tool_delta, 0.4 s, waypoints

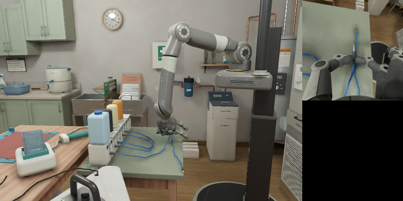R 101 502 1320, 15 77 63, 99 -10 -11, 6, tips 0 -12 157, 30 106 170, 0 17 159, -30 106 171. Camera 1276, 0 21 98, 100 2 0

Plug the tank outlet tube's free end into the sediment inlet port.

R500491471518517478494t500506496i500491505m500491496r500490505
